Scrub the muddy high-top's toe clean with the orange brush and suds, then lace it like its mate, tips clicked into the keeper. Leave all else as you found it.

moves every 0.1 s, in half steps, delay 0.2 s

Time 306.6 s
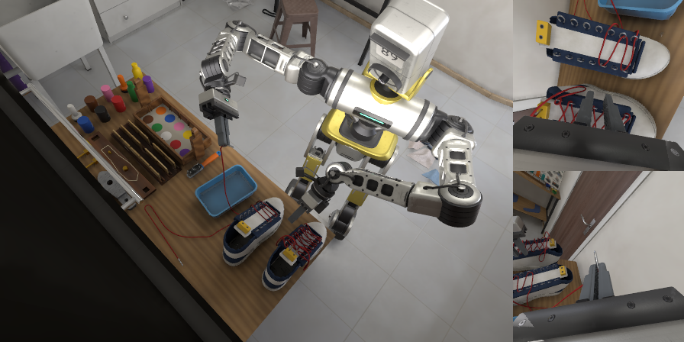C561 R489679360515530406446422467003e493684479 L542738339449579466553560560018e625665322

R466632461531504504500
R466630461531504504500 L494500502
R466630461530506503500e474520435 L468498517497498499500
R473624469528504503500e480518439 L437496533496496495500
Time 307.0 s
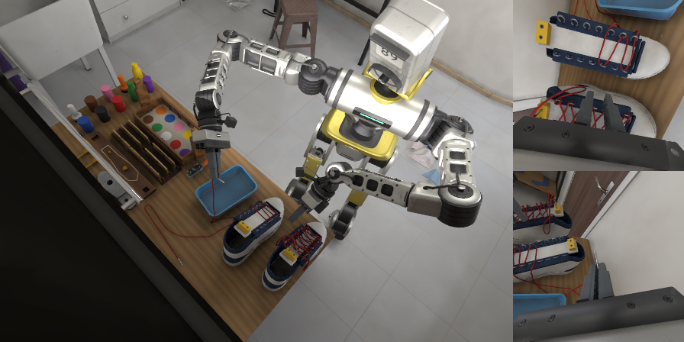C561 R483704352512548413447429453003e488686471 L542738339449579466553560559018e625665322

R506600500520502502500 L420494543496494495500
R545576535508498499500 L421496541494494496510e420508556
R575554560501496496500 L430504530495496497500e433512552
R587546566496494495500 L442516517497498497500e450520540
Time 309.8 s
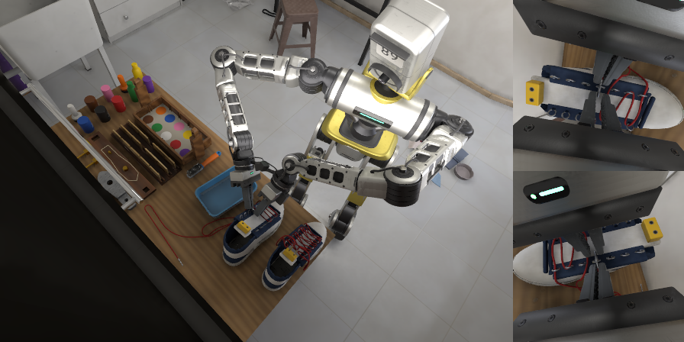C561 R509746351514563424447439441003e485694461 L515745346454579460553561559003e600674338

hold
hold
hold
R499500498500500500510
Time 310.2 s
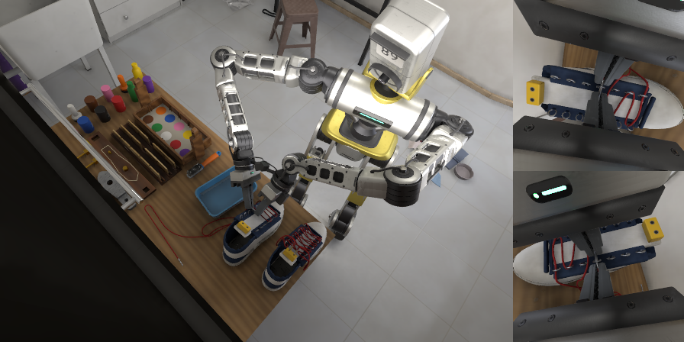C561 R509746351514563424447439441003e485694461 L515745346454579460553561559003e600674338

hold
R500500500
hold
R501498502 L503500497
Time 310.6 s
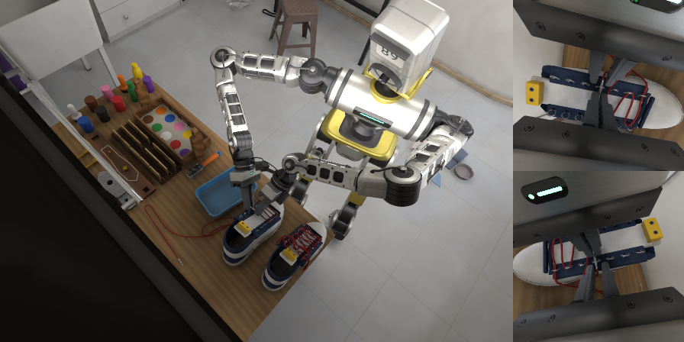C561 R509746351514563424447439441013e485694461 L515745346454579460553561559003e600674338

R503488509 L511500488
R508478516 L521498480
R518474511501502502500 L525496479
R525476500 L525498479
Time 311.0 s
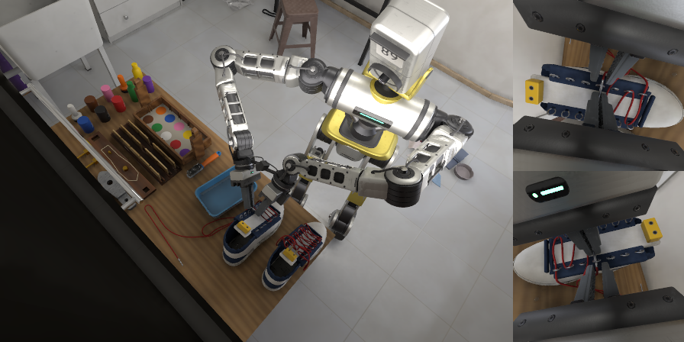C561 R509744351514563424447439441013e486693462 L516745345454579460553561559003e601674337

R527486491503502501500 L516498486
R523496486503502501500 L509496495
R520500483503502503500 L508490504501502502500
R516502484 L509484510504504505500e513482494
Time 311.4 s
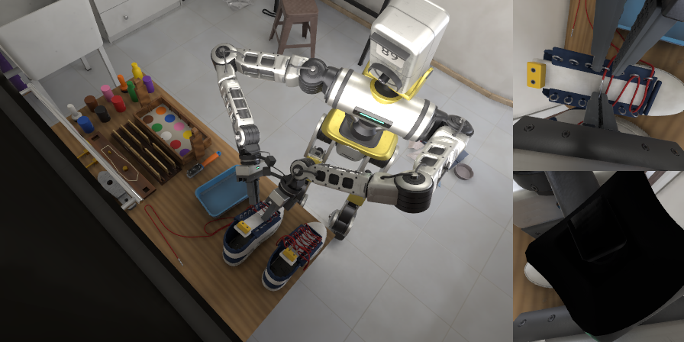C561 R513740352512564424447439441013e485693462 L521744341454579460553561559003e605672333

R511502488 L510480511504504505500e515482493
R506504492 L508482510503504503500
R503504495 L503490508
hold
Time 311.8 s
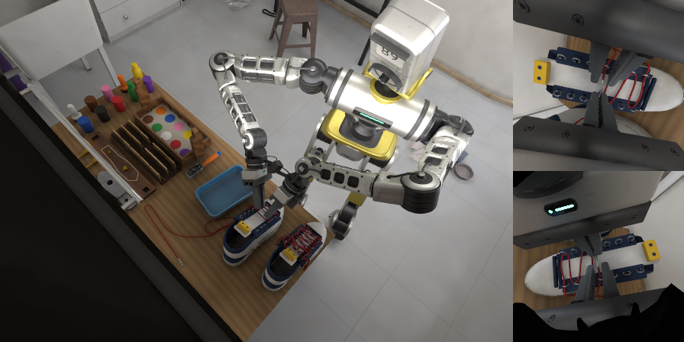C561 R517740349510565425447439440013e484695456 L523741343451579463553561559003e608669331

L500500500
hold
hold
R500500500500500500487
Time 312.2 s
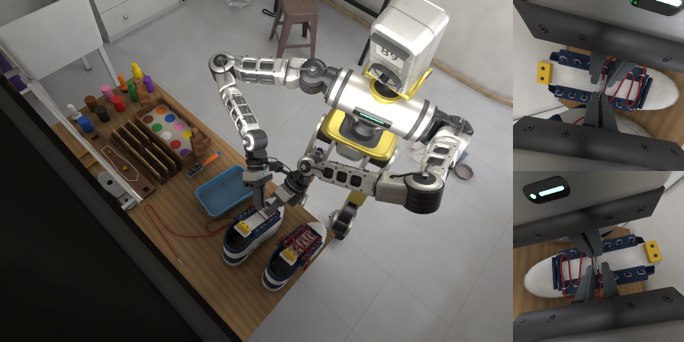C561 R517740348510565425447439440013e484695456 L523740344450579464553561559003e609669331

hold
hold
hold
L500500500501500502525
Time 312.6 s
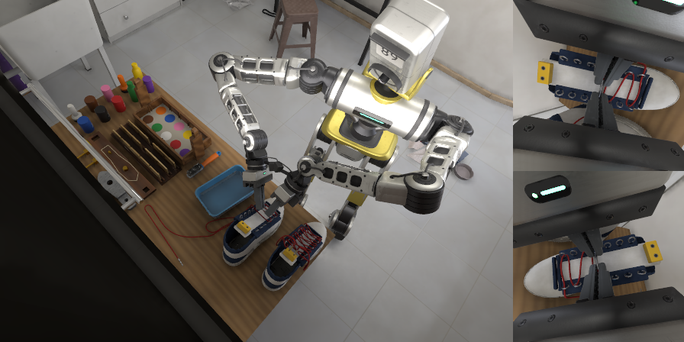C561 R517740348510565425447440440003e484695456 L523740343450579464553561559003e609669331

hold
L500500500500500500500
hold
L500500500
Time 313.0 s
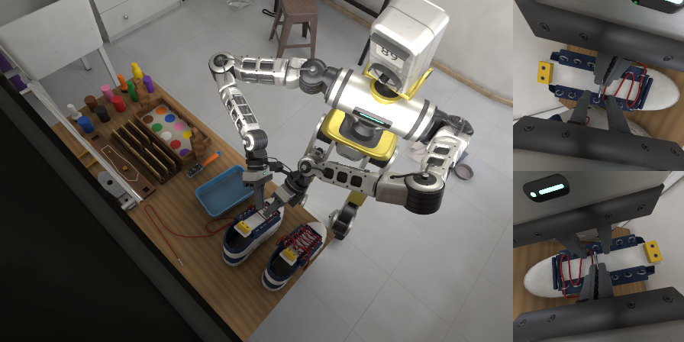C561 R517740348510565425447439440003e484695456 L523740343449578464553561559028e609669331

L510496491503502501500
L527488479506506504500
R498500494504506505500 L525488468510512511500
R494498487510512511500 L511494465516518518500
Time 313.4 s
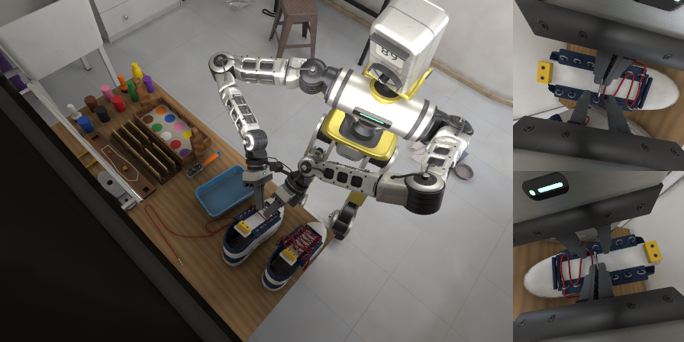C561 R517740348510565425447439440003e484695456 L524740343449579465553561559028e610669330

R490496482516516516500 L502500461519520519500
R489496480516520518500 L500500462520522521500
R489496480515520518500 L501498472514516516500
R489496480515518518500e499500433 L502500487
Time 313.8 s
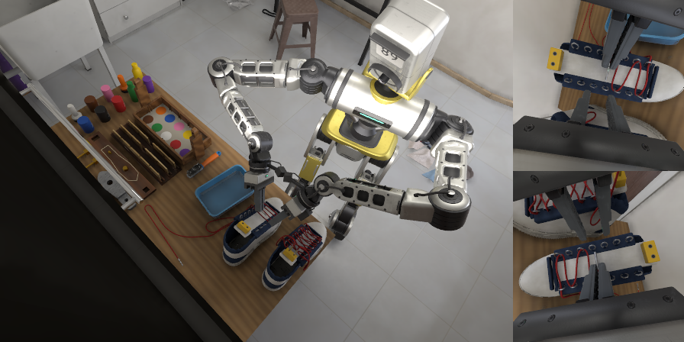C561 R516740346498571430447440440003e483698446 L527738334435574482553561559028e627673319

R492496488513514513500 L499500498503502501500
hold
hold
hold
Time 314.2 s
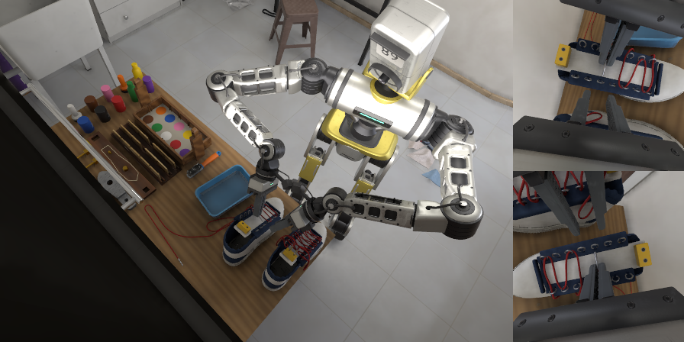C561 R514739342482576438447439441003e483698436 L527738332431571489553561559028e630674318

hold
R501504497 L492508501497498499487
R503506495501498502500 L484516501
R508508487 L484518501
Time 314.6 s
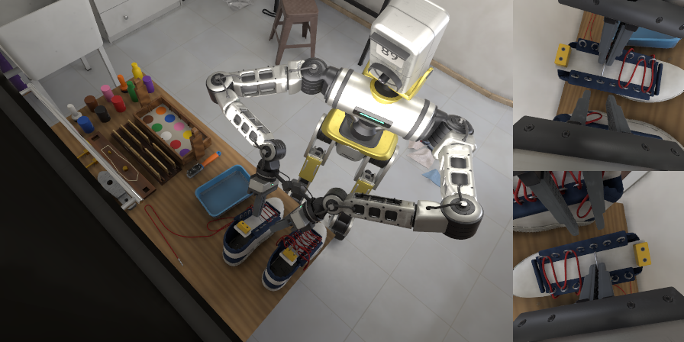C561 R514739342482577438446440441003e483698436 L527738332431571489553560560028e630674318

R515506480 L487512498e487506504
R516506480 L489510497e487504504
R515506482 L489510497e491506503
R509504489 Le494506502
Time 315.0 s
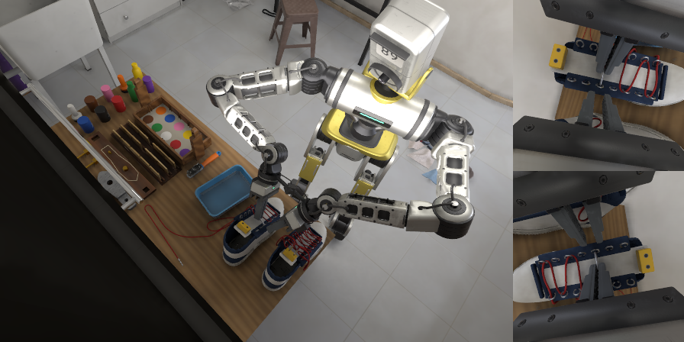C561 R516741340482577438448439440003e484699432 L524741332431572488553561559015e627676319

L498502501
hold
L500500500500500500485
hold
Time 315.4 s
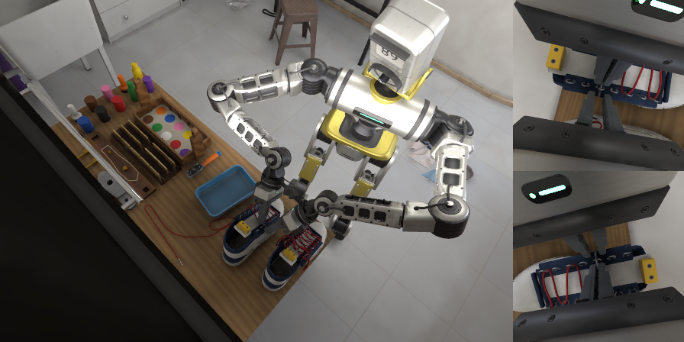C561 R518741337482577438448439440003e484700429 L523742331431572488553561559015e625677319

hold
hold
hold
hold
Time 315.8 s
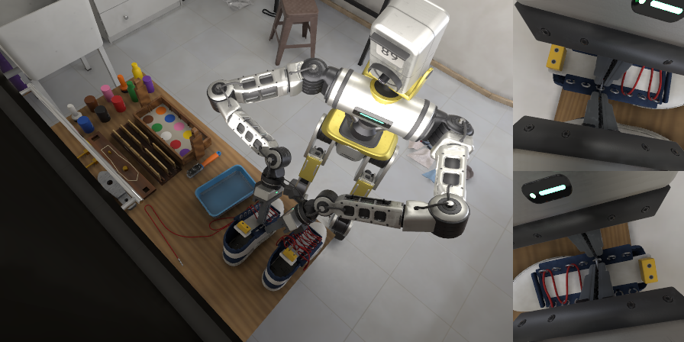C561 R518741337482577438447439440003e484700429 L523742331431572488553561559003e625677319

R500500500498500501510
hold
hold
hold
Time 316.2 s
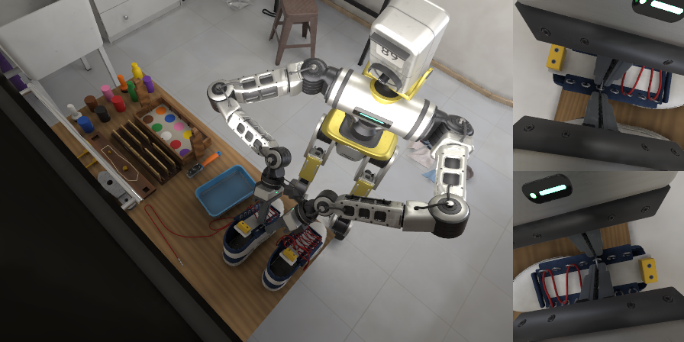C561 R518741337481576438448439441014e484700429 L523743331431572488553561559003e625677319

R504494505 L504500494497498499500
R506482513 L514500485494494494500
R508480512496496495500 L522496478487484485500
R506488506489486487500 L523490480477474476500e464460525
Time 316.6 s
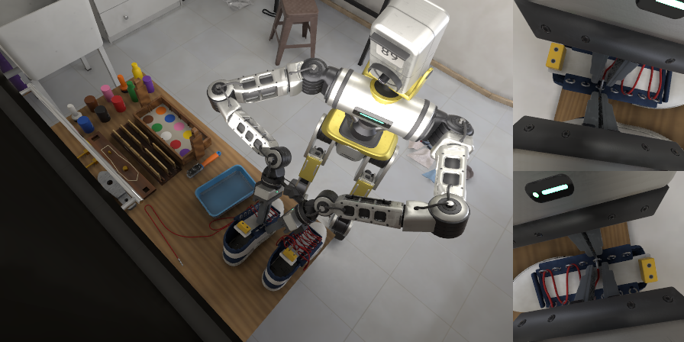C561 R518741338481576438448439441013e484700429 L523743331432572487553561559003e625677319

R509494497483480480500 L521486487473470471500e451452535
R520494489480478479500 L522488489477474474500e454464534
R528494482480478479500 L521488493484482482500e472474524
R527496480482478478500 L516486503
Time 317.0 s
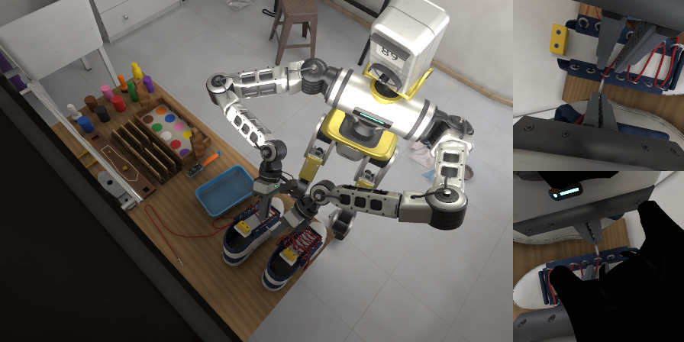C561 R520738339493573431447439441013e483699436 L528741327447578467553561559003e620670323

R520498483486482484500 L511484513499498498500
R510502486 L508482518
R504504492497498499500 L505486515
R503502497 L503494508
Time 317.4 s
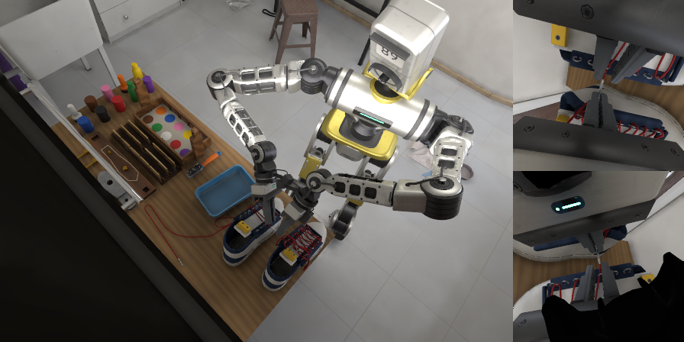C561 R525737335514563423448439440013e483700441 L531738328456579457553561559003e617665327

hold
L500500500
hold
R500500500500500500487
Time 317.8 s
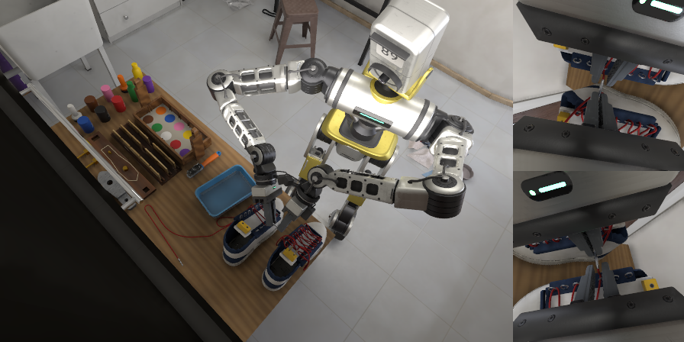C561 R526738334516562423448439441013e483700440 L532736330456579457553561559003e617664327

hold
hold
hold
L500500500500500500515
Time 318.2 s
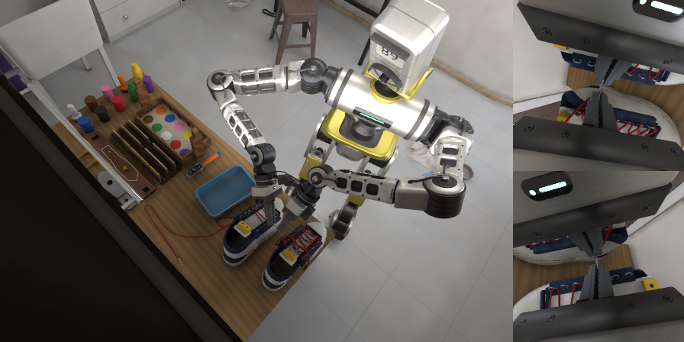C561 R526737334516562423448439441003e483700440 L532736330456579457553561559003e617664327

hold
hold
hold
R496482512 L503494503
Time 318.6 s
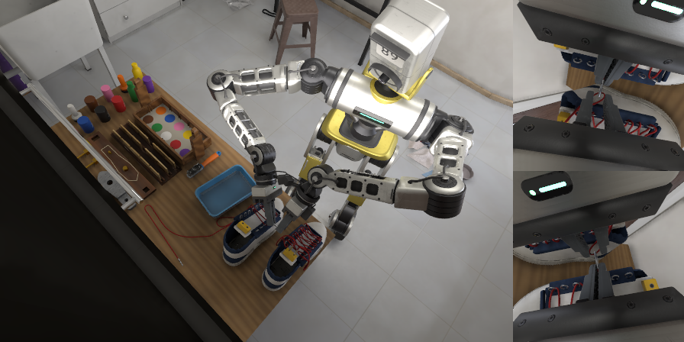C561 R526737334516562423448439441003e483700440 L532736330456579457553561559018e617664327

R489450531498502501500 L509482510
R467422540494504502500 L515474514
R439408537491506503500 L516472516
R420400533487508504500 L511480513
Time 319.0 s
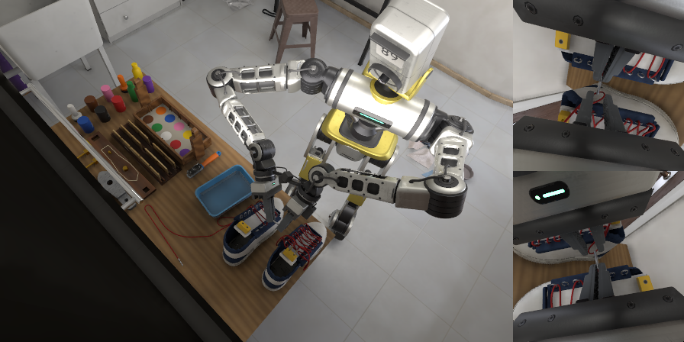C561 R524733337515561422448438441003e483698444 L533734331456579457553561559018e618663327

R418396531484508503500 L504490505
R427390533482504502500
R440384537477500499500
R450378540472498497500
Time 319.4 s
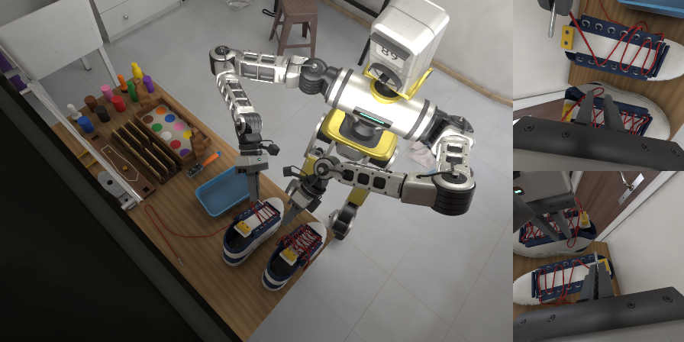C561 R509712345509554417446432450003e485689460 L535730333456579457553561559018e619660327

R452376541469496496500
R452376539472494499500
R454378538475494502500
R454378538476494504500
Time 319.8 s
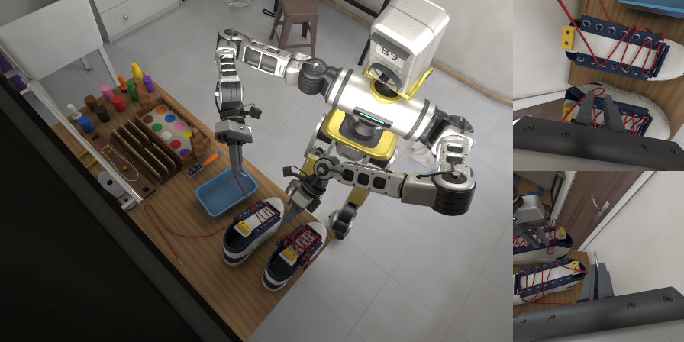C561 R497685353511537408446424464003e490684474 L535730333456579457553561559018e619660327

R454378540476496504500
R456382538478496503500
R459392535480496504500
R464408531483498506500
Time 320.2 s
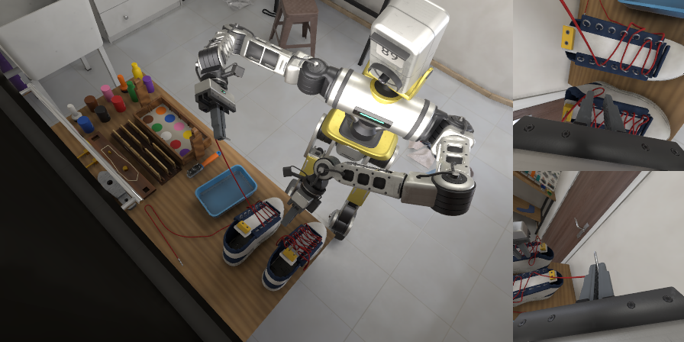C561 R487659362514520403449418476003e492683477 L535730333456579457553561559018e619660327

R470426525487500506500
R482450515494500506500
R491478505
hold
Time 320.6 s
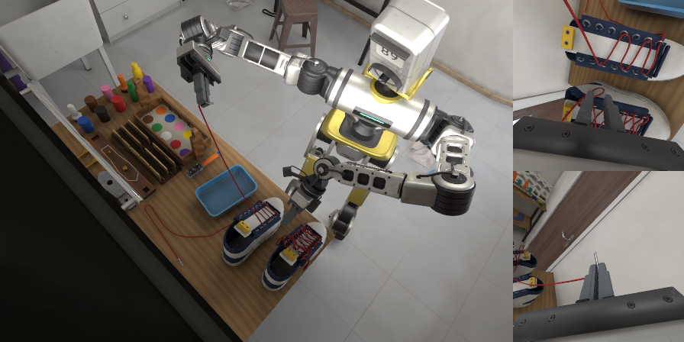C561 R479638369515508401452413486003e489683472 L535730333456579457553561559018e619660327

hold
hold
hold
hold
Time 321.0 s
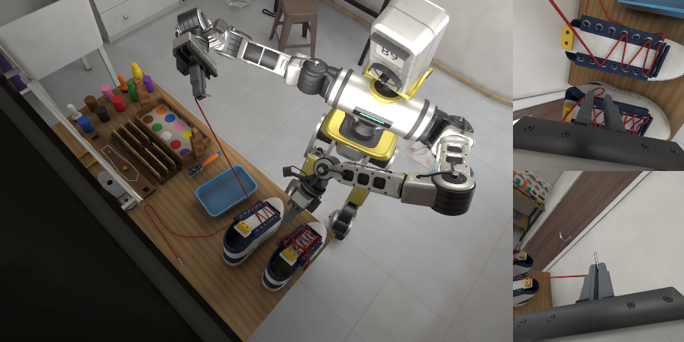C561 R478635370515508401454413486003e489683471 L535730333456579457553561559018e619660327

hold
hold
hold
hold
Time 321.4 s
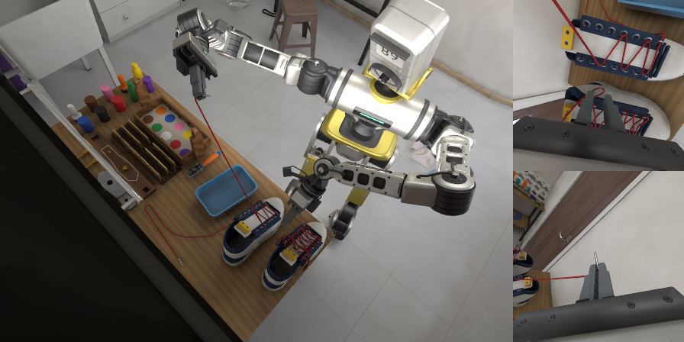C561 R478635370515508401454413486003e489683471 L535730333456579457553561559018e619660327

hold
hold
hold
R503546497505500496500
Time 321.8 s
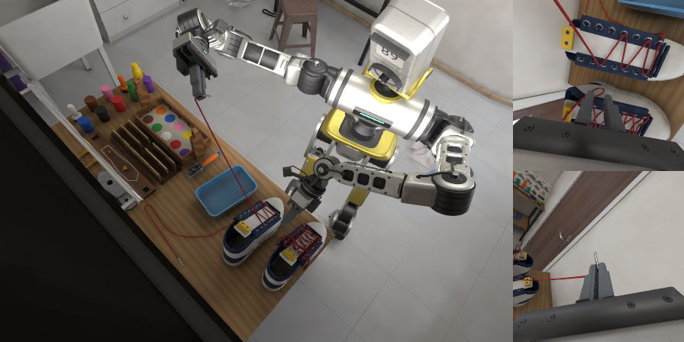C561 R478635370515508401453413486003e489683471 L535730333456579457553561559018e619660327

R507594496512500492500
R509614495515500489500e525506549
R508614493518502490500e519506538
R511618482521504493500e511506522
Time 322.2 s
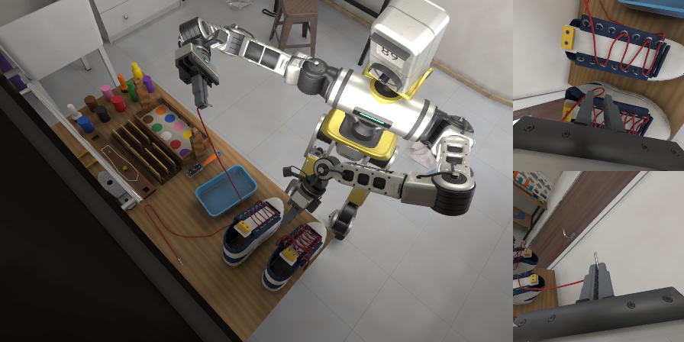C561 R479648369515512402450415482003e493683479 L535730333456579457553561559018e619660327

R512622473525504498500
R515626463528504501500
R516628459530506503500 L495500504
R516628459532506502500 L467500515
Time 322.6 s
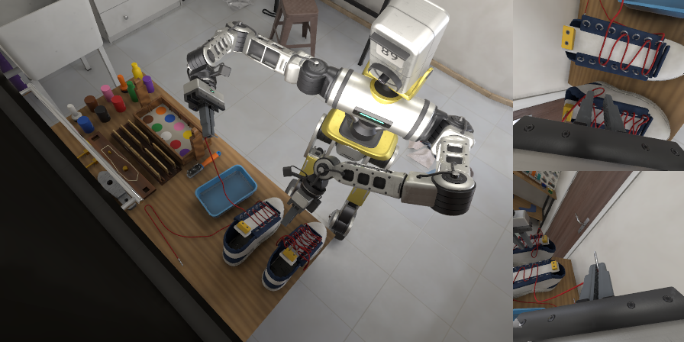C561 R481671365514525404446421472003e494684481 L535730333456579457553561559018e620660327

R517628463530506503500 L436498530503502501500e447508532
R520626479525502500500 L420498539
R528622495521498499500 L422498537501502502510
R532622502518496498500 L430510525501502502500
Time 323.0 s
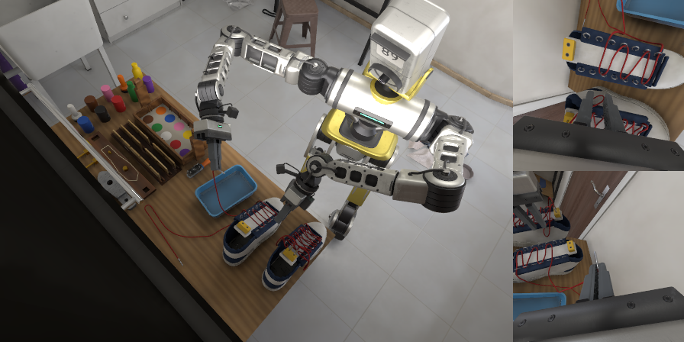C561 R484699357509546412446428456003e491685475 L528730336456579458553561560018e614661330

R534620499518494498500 L442518511
R529604492516496497500 L465514503
R526584483512498498500 L490504501501500502500
R523554467 L500500500
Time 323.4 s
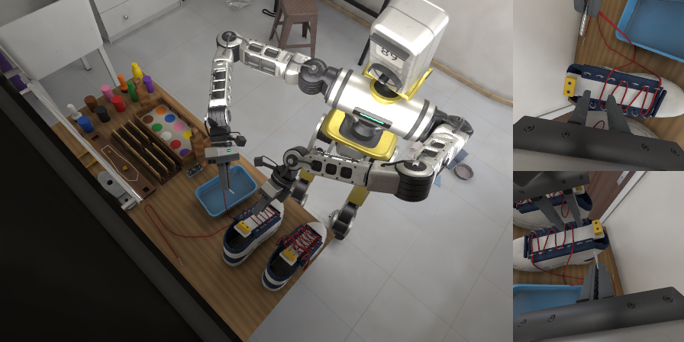C561 R491725356512558420447436445003e489687472 L513732341455579459553560559028e602667338

R519530456
R511512469502500499500
hold
hold
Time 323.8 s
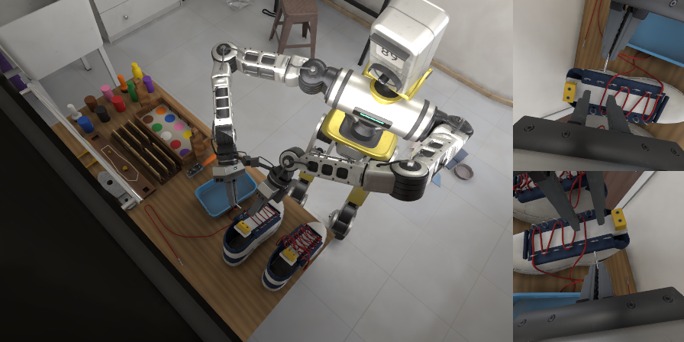C561 R496738349514562423447439441003e486692463 L511732342454579459553561560028e601668339

hold
hold
hold
hold
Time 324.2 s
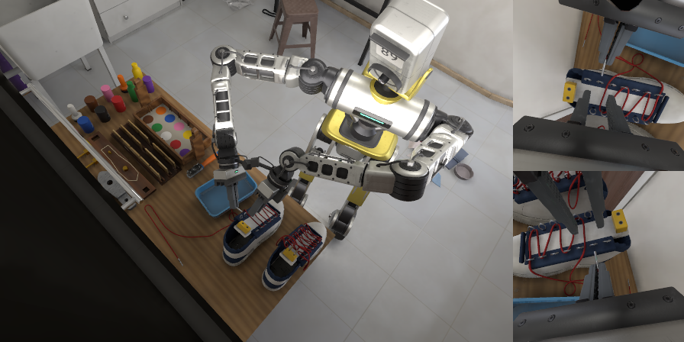C561 R496739348514563424446440441003e485693461 L511732342454579459553561560028e601668339

R503500497 L497504497500500500487
R505500496 L496510493
R507500496498498501500 L496514493
R506500494 L494512494499500498500
